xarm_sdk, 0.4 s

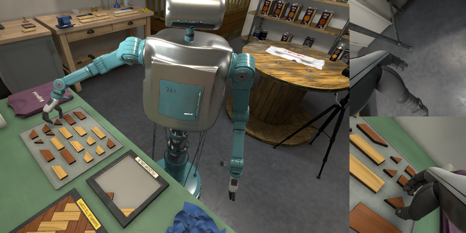R 136 -743 846, 0 1 -100, 87 -50 0, 42, tips 15 18 124, 24 75 125, 6 75 125. L 152 391 576, -34 24 -91, -94 -1 34, 96, tips 15 12 123, 21 -106 124, 4 -106 125. Base. Camera 835 100 1680, -74 -12 -66, -22 97 7
right.set_servo_cartesian([136.1, -742.6, 846.3, 180.0, -0.4, 60.1])
right.set_gripper_position(368)
right.move_thumb(14.7, 18.4, 124.2)
right.move_index(24.0, 74.9, 125.0)
right.move_middle(6.0, 74.9, 125.4)
left.set_servo_cartesian([151.9, 390.9, 575.5, 159.3, 13.1, -94.5])
left.set_gripper_position(850)
left.move_thumb(15.2, 12.0, 123.1)
left.move_index(21.2, -105.7, 124.2)
left.move_middle(4.1, -106.2, 125.3)
base.move(0.0, 0.0, 0.0)

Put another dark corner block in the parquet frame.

right.set_servo_cartesian([135.0, -743.9, 844.2, 180.1, 0.1, 60.1])
right.set_gripper_position(369)
right.move_thumb(14.8, 18.1, 124.3)
right.move_index(24.0, 74.5, 125.4)
right.move_middle(6.0, 74.3, 125.4)
left.set_servo_cartesian([151.9, 391.0, 575.5, 159.3, 13.1, -94.5])
base.move(0.0, -0.2, 0.0)
